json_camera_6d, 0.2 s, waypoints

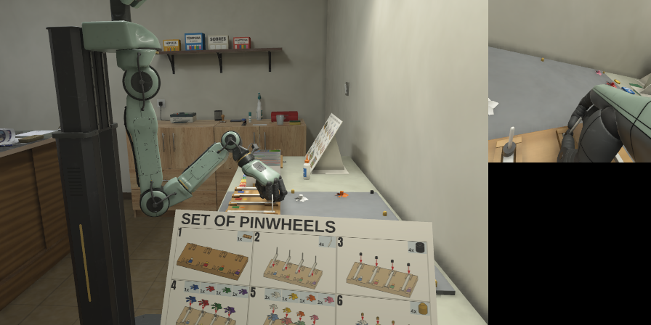R 106 140 1383, 22 92 32, 70 8 -71, 6, tips 23 38 129, 24 71 131, 8 54 77, -14 51 68. Base. Camera 498, -2 -97 -22
{"arm": {"position": [0.106, 0.140, 1.383], "rotation": [0.677, -0.377, 0.632, 0.702, 0.076, -0.708], "gripper": 0.006, "thumb": [0.023, 0.038, 0.129], "index": [0.024, 0.071, 0.131], "middle": [0.008, 0.054, 0.077], "ring": [-0.014, 0.051, 0.068]}, "base": [0.000, 0.000, 0.000]}

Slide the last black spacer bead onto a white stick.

{"arm": {"position": [0.101, 0.126, 1.378], "rotation": [0.683, -0.375, 0.626, 0.696, 0.077, -0.714], "gripper": 0.014, "thumb": [0.023, 0.033, 0.128], "index": [0.023, 0.079, 0.130], "middle": [0.008, 0.052, 0.086], "ring": [-0.014, 0.050, 0.074]}, "base": [0.000, 0.000, 0.000]}
